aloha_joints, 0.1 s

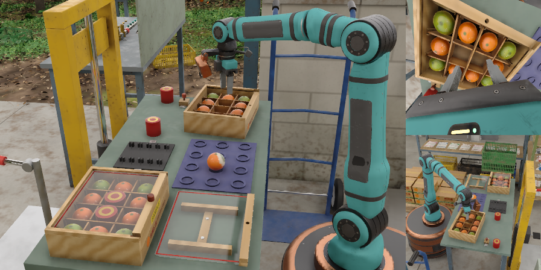R joints 31 2 100 0 78 -66, 584 -319 938, 0 -1 -100, -56 83 0, 59. Base. Camera 225 1265 1570, 25 -85 -46, -96 -27 -2
[0.544, 0.033, 1.747, -0.006, 1.360, -1.143, 0.54, 0.000, 0.000, 0.000]

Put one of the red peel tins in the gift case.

[0.440, 0.080, 1.687, -0.001, 1.368, -1.145, 0.54, 0.000, 0.000, 0.000]
